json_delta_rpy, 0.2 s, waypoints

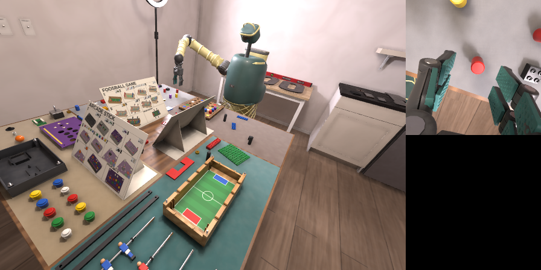R 616 -363 107, 0 2 -100, 26 -97 -2, 56. Base. Camera 1702 946 667, -64 -52 -56, -69 71 13

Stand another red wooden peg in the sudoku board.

{"arm": {"position": {"x": 0.8, "y": -12.1, "z": -22.2}, "rotation": {"roll": -0.7, "pitch": -0.3, "yaw": -0.4}}}
